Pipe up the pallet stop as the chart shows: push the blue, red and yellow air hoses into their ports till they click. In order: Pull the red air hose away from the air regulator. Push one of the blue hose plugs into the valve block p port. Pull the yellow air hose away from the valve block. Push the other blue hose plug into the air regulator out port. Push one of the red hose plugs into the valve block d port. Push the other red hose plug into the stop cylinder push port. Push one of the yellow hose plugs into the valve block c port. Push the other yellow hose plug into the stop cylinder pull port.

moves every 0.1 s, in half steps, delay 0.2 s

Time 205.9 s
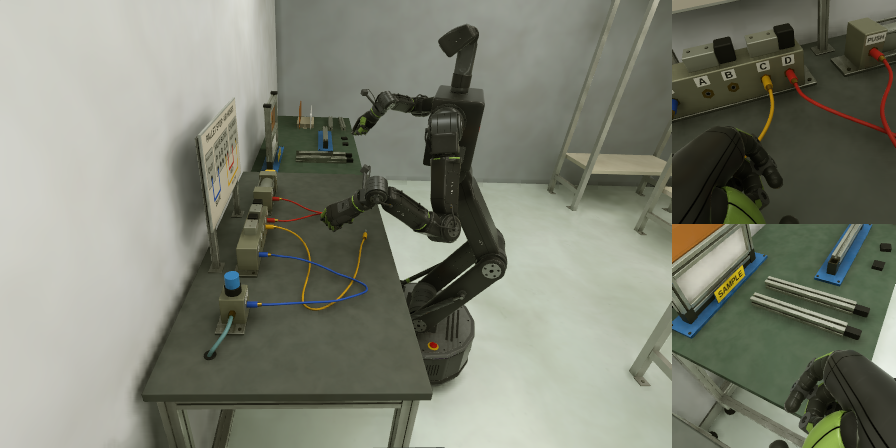C529 R527631691448578465476526594013t517527606i518567608m507543574r490540566l478539560e611605736 L515658526504588548600496499014t517473607i517432607m506457574r490460566l478461559e599653521

L581520483502516503500
L555516490501508502500
L533514494
L515508496
L504502499
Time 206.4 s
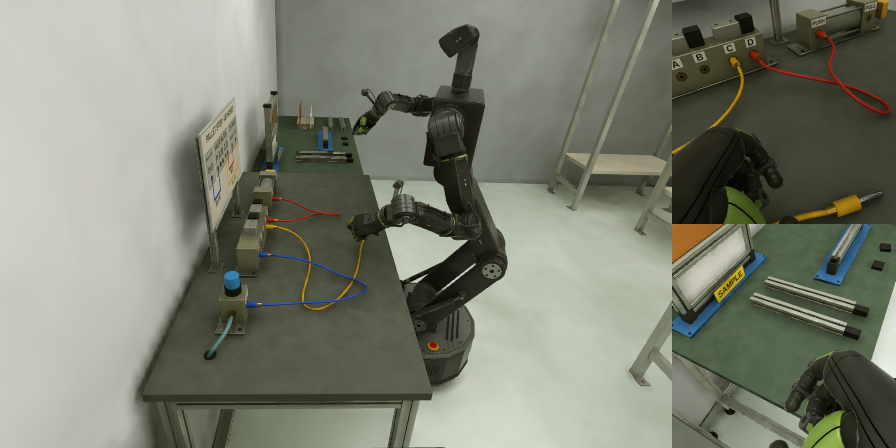C529 R527631691448578465476526594013t517527606i518567608m507543574r490540566l478539560e611606736 L534663522507587549599501485014t517473607i517432607m506457574r490460566l478461559e614652525

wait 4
L500500500
L499500498
hold
hold
hold
L501502507497500500500
L501506517493502501500
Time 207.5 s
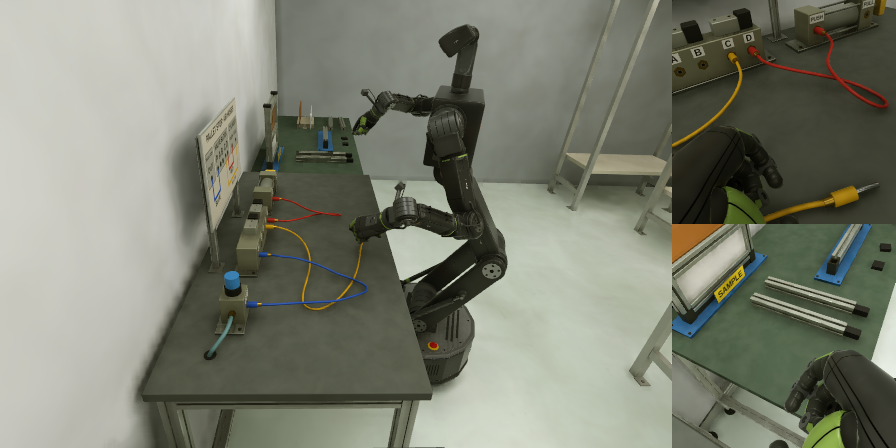C529 R527631691448578465476526594013t517527606i518567608m507543574r490540566l478539560e611606736 L534664522508587549599500485014t517473607i517432607m506457574r490460566l478461559e614652525

L502512532487502503500e523496510
L502518542480502503500e539488505
L504524548472504504500e549480498
L504530550471504505500e548476493
L504530540482502504500e538478491
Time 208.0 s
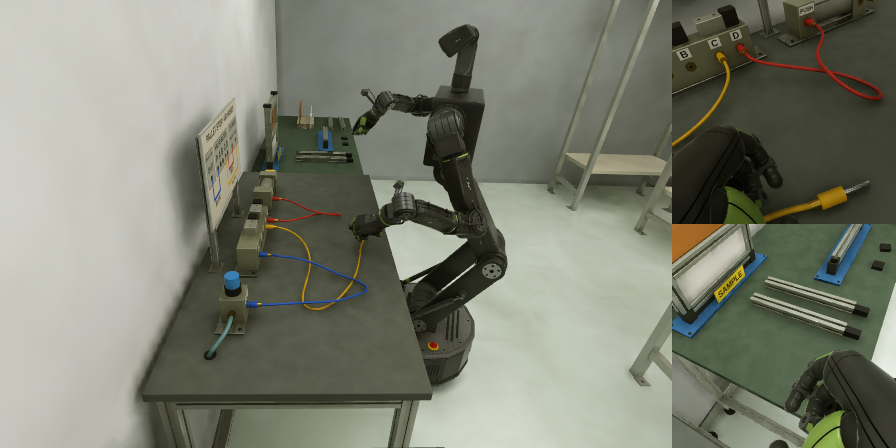C529 R527631691448578465476526594013t517527606i518567608m507543574r490540566l478539560e611605736 L534668529507592538599499483014t517473607i517432607m506457574r490460566l478461559e621650526

L501528524494502502500e526480488
L500524510e516484488
L501520504e513490490
L501514502e508496497
L500508500e504500502
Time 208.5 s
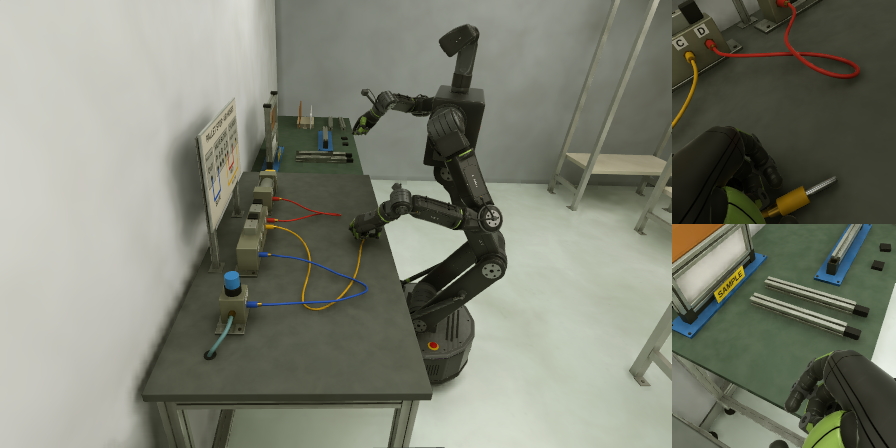C529 R527631691448578465476526594013t517527606i518567608m507543574r490540566l478539560e611605736 L535676536506596527598499481014t517473607i517432607m506457574r490460566l478461559e628645523

hold
L500502500
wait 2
L500500500t500495500i500504500
L500498500
Li500505500
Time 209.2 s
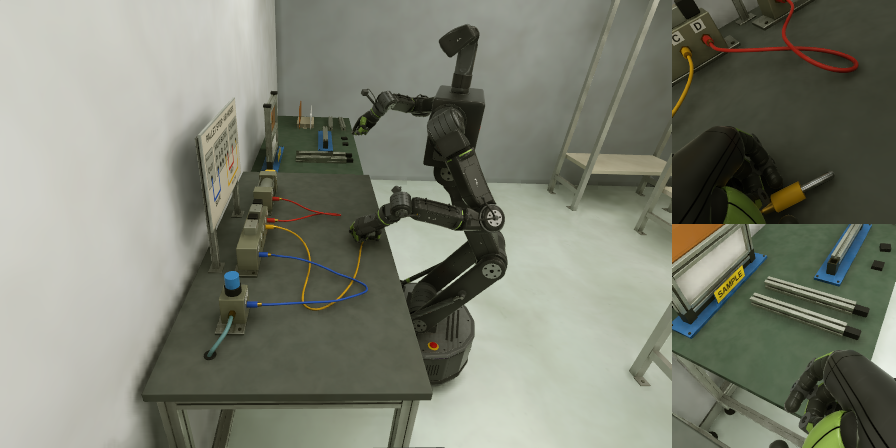C529 R527631691448578465476526594013t517527606i518567608m507543574r490540566l478539560e611605736 L535677536506596527598499481013t517473606i517433607m506457574r490460566l478461559e628645523

Li501505500
Li501505500
Lt500503500i501505500
Lt500504500i500505500
Lt500497499i500503498m500500499
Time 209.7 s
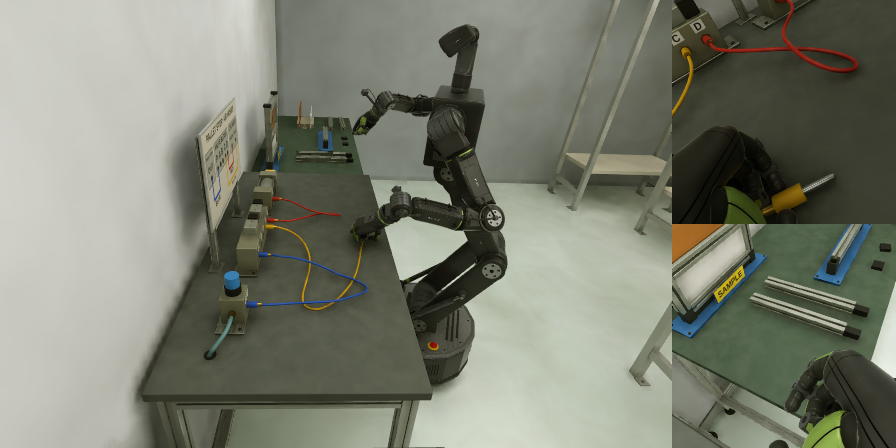C529 R527631691448578465476526594013t517527606i518567608m507543574r490540566l478539560e611605736 L535677536506596527598499481005t517469606i519440608m506457574r490460566l478461559e628645523

Lt501486494i502511493m500500497r500500497l501500498
Lt503477489i504517488
Lt503478488i504518488m500500497r500500497l501499497
Lt503478488i504519487m500500497r500500497
L500496500i504520487m500500497r500500497l501500498
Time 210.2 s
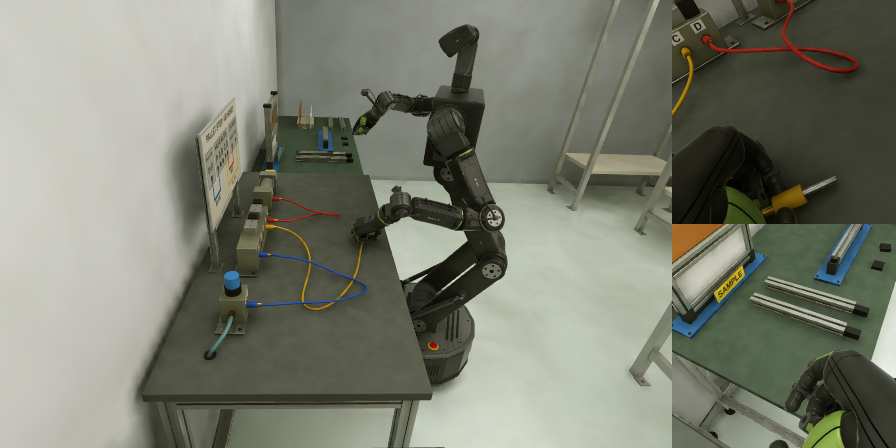C529 R527631691448578465476526594013t517527606i518567608m507543574r490540566l478539560e611605736 L535677536506596527598499481001t518466605i519443606m507457571r490460563l479461557e628645523

L494488502m500500497r500500497l500500498
L485478504m500500497r500500497l500500498
L467468510
L448462518m500500497r500499497l500499498
L430452527500496500500
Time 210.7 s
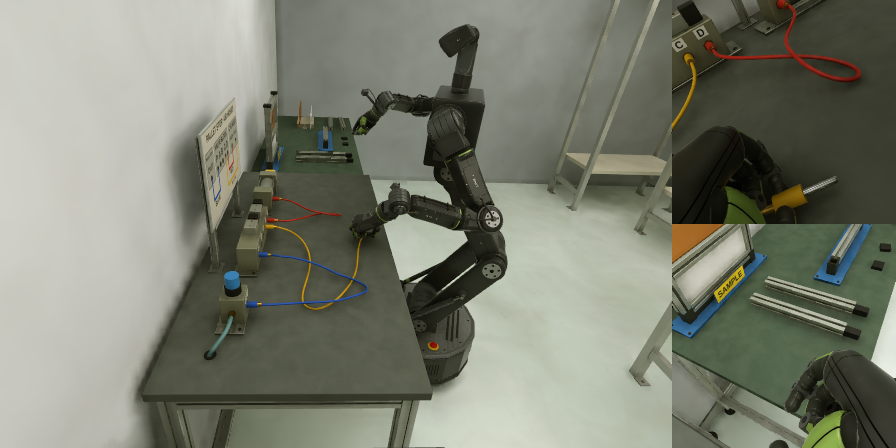C529 R527631691448578465476526594013t517527606i518567608m507543574r490540566l478539560e611605736 L531673538506596527598499481001t517465606i519443607m507457567r490460559l479460554e624646520

L424444536500492497500
L434440546502484493500m500499498r499499499l500499498
L447440556504474492500
L460452562505468491500
L468468563504466489500m500499499r500499499
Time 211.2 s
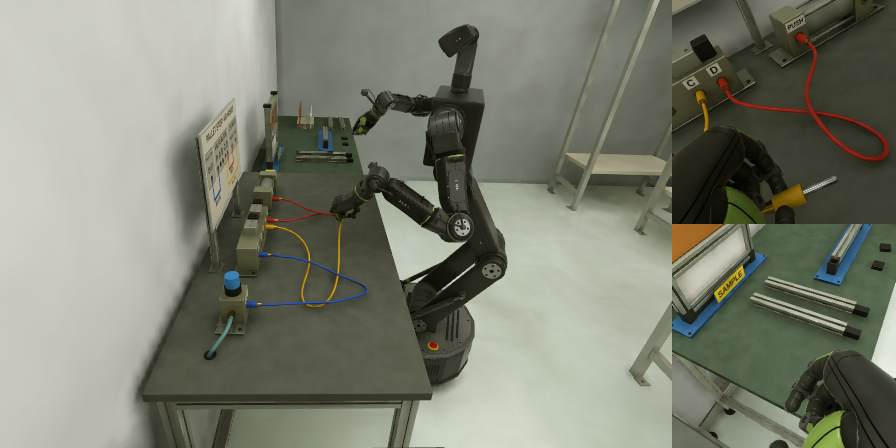C529 R527631691448578465476526594013t517527606i518567608m507543574r490540566l478539560e611605736 L513659549507595529600495493001t517465606i519443607m507456564r490459557l478459551e597651516

L471480563506464488500
L472490562507464489500e433520557
L474496561507464489500
L475498562507464489500
L478498563508464491500
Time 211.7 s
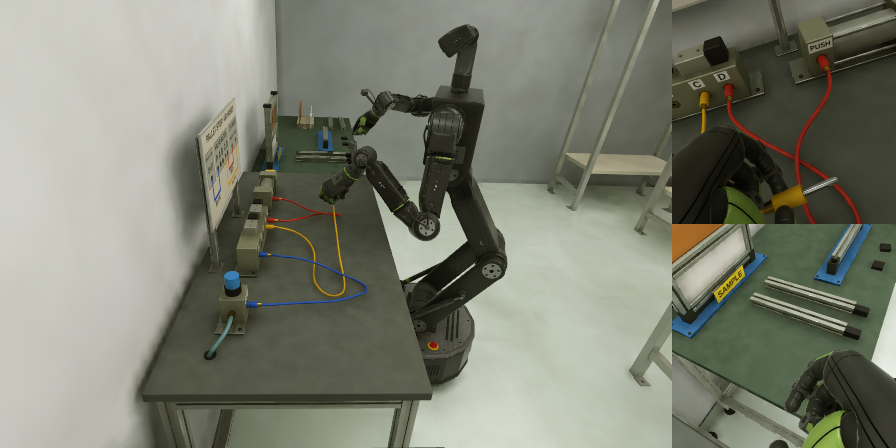C529 R527631691448578465476526594013t517527606i518567608m507543574r490540566l478539559e611606736 L505654566506593537595484526001t517465606i519443607m507455563r490458556l478458551e577656528

L480498562511466491500
L481498560511466491500
L481498560509464493500e465498555
L481498560509464493500e463490537
L481500558512464493500e461488525
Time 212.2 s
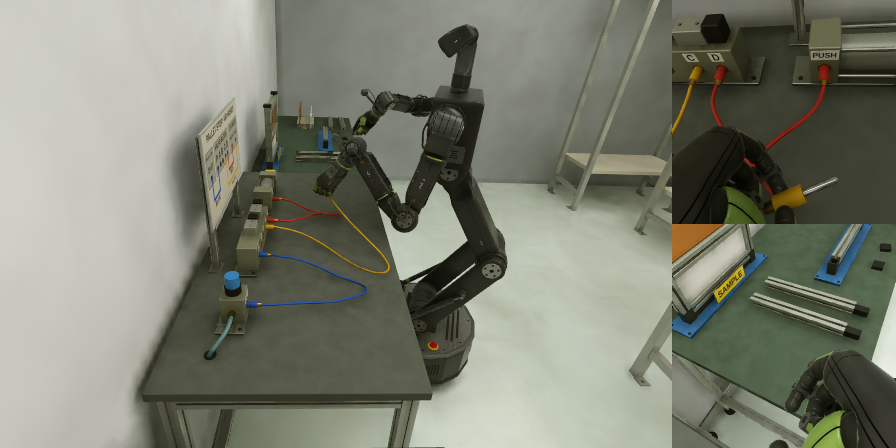C529 R527631692448578465476526594013t517527606i518567608m507543574r490540566l478539559e611606736 L498654584500589546580473554002t517465606i519443607m507455563r490458556l478458551e566657546

L481500558514464495500e463486524
L481500558514466495500e460484521
L481498558515466496500e453478511
L480502556513464497500e453476511
L477504556513464497500e460476521
